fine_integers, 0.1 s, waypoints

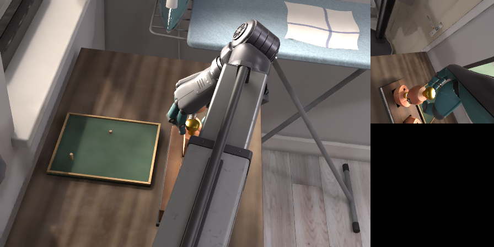R 650 22 277, 24 1 -97, -47 87 -10, 38, tips 15 21 122, 24 74 123, 6 74 123, -9 31 78, -18 33 70. Base. Camera -167 -30 1053, 72 6 -69, 17 -98 9
64981,2237,27688,-7289,28103,-681,3761,1506,2103,12196,2393,7365,12306,608,7363,12281,-898,3100,7801,-1841,3253,7002,0,0,0

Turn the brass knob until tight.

64990,2258,27693,-7076,28153,-700,2929,1506,2653,12196,2393,6865,12306,608,6863,12281,-902,3073,7671,-1798,3269,7030,0,36,-4
